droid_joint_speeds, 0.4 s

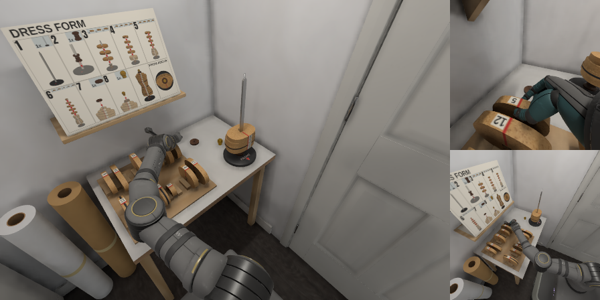R joints -16 90 -84 59 74 32 72, 698 -255 91, 65 -2 -76, -4 -100 0, 7, tips 13 25 104, 13 52 105, 5 37 58. Torso joints 439. Base. Camera -1 99 718, 52 -52 -67, -71 -71 0

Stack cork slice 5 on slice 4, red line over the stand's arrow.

[-0.11, -0.29, -0.03, 0.38, 0.17, 0.09, 0.17, 1.00, 0.000, 0.000, 0.000, 0.000, 0.000, 0.000, 0.000, 0.000, -0.004, -0.002, 0.000, 0.000, 0.000]
